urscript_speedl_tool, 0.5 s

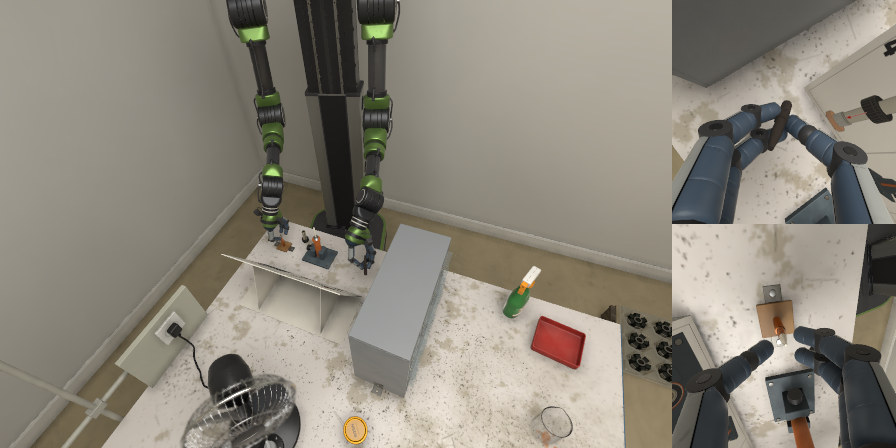R -324 1051 902, 7 99 14, 44 -16 88, 19, tips 0 -19 145, 12 18 146, -12 17 146. L -1 1031 720, 13 89 -43, -89 -9 -44, 0, tips 0 8 145, 12 -12 147, -12 -3 144. Base. Camera 1915, -7 74 66, 100 10 0

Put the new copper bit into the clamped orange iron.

speedl(in_tool([0.000, -0.008, 0.047, 0.00, 0.00, 0.00]), a=5) # right
rq_move(241) # right
set_thumb([0.000, 0.012, 0.000]) # right
set_index([0.000, -0.014, 0.000]) # right
set_middle([0.000, -0.014, 0.000]) # right
speedl(in_tool([0.000, 0.000, 0.000, 0.00, 0.00, 0.00]), a=5) # left
rq_move(255) # left
set_thumb([0.000, 0.000, 0.000]) # left
set_index([0.000, 0.000, 0.000]) # left
set_middle([0.000, 0.000, 0.000]) # left
set_base([0.000, 0.000, 0.000])
